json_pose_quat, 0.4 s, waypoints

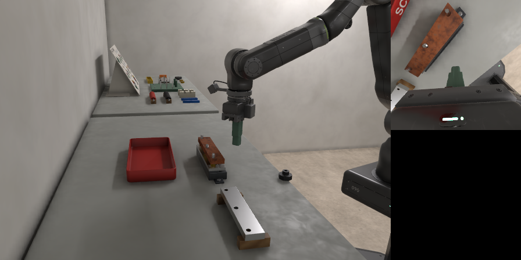R 542 -221 75, -1 1 -100, -87 -49 0, 0. Base. Camera 1056 480 391, -45 -84 -31, -88 47 2
{"arm": {"position": [0.542, -0.221, 0.075], "rotation": [0.001, -0.864, 0.504, 0.004], "gripper": 0.000}, "base": [0.000, 0.000, 0.000]}

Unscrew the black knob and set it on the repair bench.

{"arm": {"position": [0.516, -0.188, 0.066], "rotation": [0.115, -0.761, 0.638, 0.012], "gripper": 0.040}}
